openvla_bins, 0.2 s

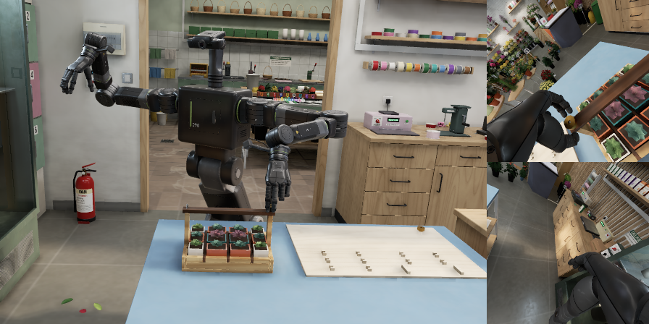R -665 -295 1805, -5 97 25, -47 20 -86, 96, tips 15 -12 123, 21 106 124, 4 106 125, -13 107 122, -28 104 102. L 86 134 1376, -5 96 26, 6 -26 96, 38, tips 15 -21 125, 23 -74 125, 6 -74 125, -10 -41 66, -21 -39 59. Base. Camera 657, 5 -97 -26

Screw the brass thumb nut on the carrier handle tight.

128 128 128 128 128 128 255 128 128 128 128 128 128 128 128 128 128 128 128 128 128 128 129 128 127 131 54 108 101 128 128 128 128 128 128 128 128 128 128 128 128 128 128 128 128 128 128
